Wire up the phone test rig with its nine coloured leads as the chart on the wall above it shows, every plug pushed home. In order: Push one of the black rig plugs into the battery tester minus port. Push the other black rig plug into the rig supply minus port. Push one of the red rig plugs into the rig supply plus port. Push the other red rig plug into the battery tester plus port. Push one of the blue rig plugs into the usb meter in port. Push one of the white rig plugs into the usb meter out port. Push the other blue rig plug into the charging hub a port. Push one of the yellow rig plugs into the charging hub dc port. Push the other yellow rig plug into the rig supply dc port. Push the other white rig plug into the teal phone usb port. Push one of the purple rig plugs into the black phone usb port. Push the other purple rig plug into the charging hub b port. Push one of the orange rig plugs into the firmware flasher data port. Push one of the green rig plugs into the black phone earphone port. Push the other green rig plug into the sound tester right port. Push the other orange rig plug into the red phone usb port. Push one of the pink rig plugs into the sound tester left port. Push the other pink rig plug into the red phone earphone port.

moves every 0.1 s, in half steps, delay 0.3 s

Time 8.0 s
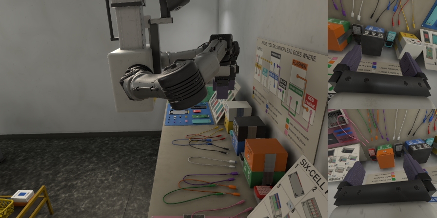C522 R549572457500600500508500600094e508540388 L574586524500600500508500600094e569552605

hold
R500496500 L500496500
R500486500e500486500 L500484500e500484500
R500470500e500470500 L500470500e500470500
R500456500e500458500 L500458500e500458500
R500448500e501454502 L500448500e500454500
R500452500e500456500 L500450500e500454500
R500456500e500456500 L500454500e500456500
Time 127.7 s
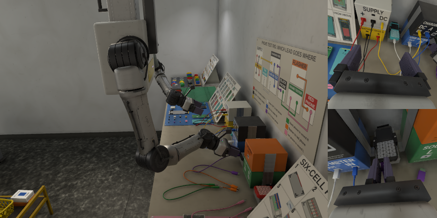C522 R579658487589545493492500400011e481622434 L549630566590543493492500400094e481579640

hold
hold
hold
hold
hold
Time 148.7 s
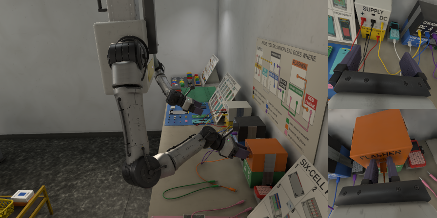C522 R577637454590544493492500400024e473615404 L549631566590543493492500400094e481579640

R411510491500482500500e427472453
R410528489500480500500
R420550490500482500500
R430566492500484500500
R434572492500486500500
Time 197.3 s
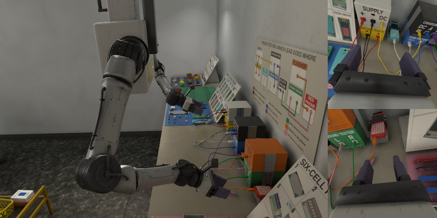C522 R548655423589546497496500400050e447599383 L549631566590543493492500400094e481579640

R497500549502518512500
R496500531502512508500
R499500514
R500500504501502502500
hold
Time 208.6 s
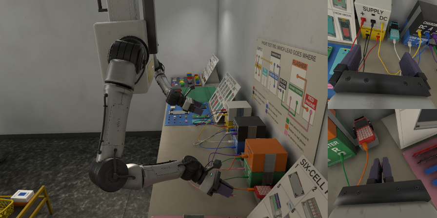C522 R554659422585544470467500406007e449610397 L549631566590543493492500400094e481579640

R540498499500484500500
R532498497500494500500
R516500500
R505500502
hold
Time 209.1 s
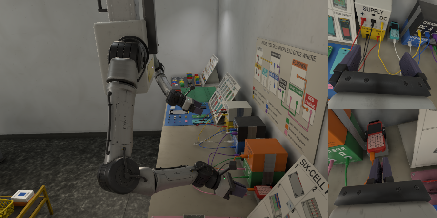C522 R566658421589544492491500400007e460605388 L549631566590543493492500400094e481579640

R500500500
R502500499
R506500499
R513502500
R518502500
R518500500
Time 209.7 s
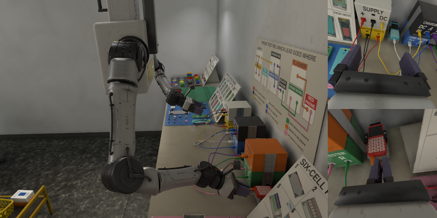C522 R569658421589544493492500400007e462605388 L549631566590543493492500400094e481579640

R519498497
R523494497
R526492498498500496500
R526490498499500494500
R528490497
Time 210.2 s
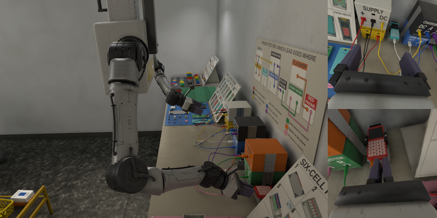C522 R572659421589545493492500400007e465606388 L548631566590544493492500400094e481579640

R528490497
hold
R517490498
R506494499499500498500
R494498501500500500500
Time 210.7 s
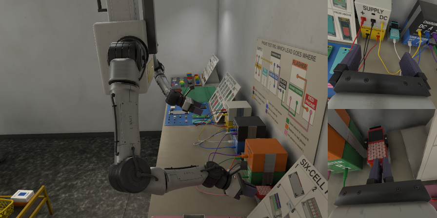C522 R574659421589545493492500400007e467606389 L548631566590544493492500400094e481579640

R491500500
hold
hold
R498498501
R504498500500500500510
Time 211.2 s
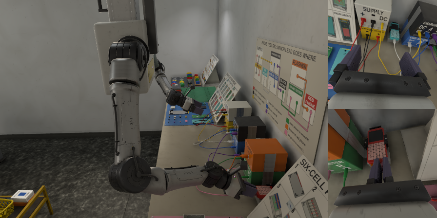C522 R574659421589544493492500400007e467606389 L549630566590543493492500400094e481579640

hold
R504498500
hold
hold
hold
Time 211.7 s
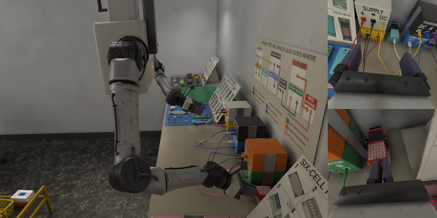C522 R574659421589545493492500400007e467606389 L549631566590543493492500400094e481579640

R497498499
R491484500
R482466500
R463454504
R444450505
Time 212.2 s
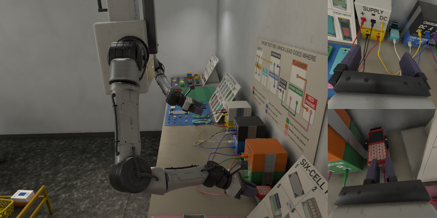C522 R575658421589544493492500400017e467606389 L549631566590543493492500400094e481579640

R431448507
R424450506500500500540
R422450507500500500540
R420452507499500498540
R422452507499500498540
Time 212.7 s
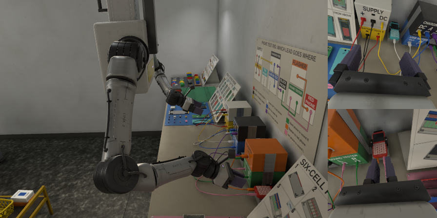C522 R562645422589545493492500400017e459599380 L549631566590543493492500400094e481579640

R427456507500500500540
R444464505500500500540
R462476502500500500540
R482488500502500499540
R496496500499500498534
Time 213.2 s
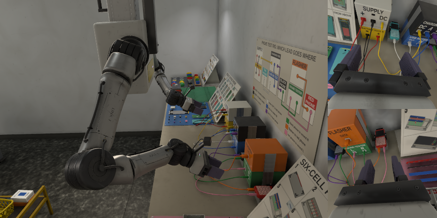C522 R541633423589545493492500400047e446588372 L549631566590543492492500400094e481579640

R500500500499500498500
hold
hold
R500500500
hold
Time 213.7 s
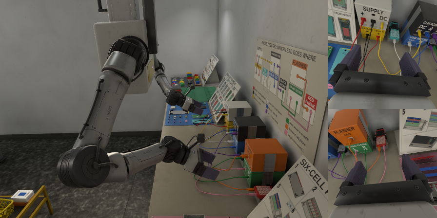C522 R538630424590544493492500400091e443584371 L549630566590543493492500400094e481579640

hold
hold
hold
hold
hold
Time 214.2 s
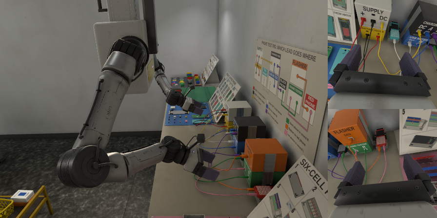C522 R538630424590544493492500400094e443584371 L549631566590543493492500400094e481579640

hold
hold
hold
hold
hold
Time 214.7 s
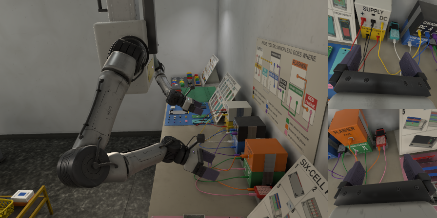C522 R538630424590544493492500400094e443584371 L549631566590543493492500400094e481579640

done
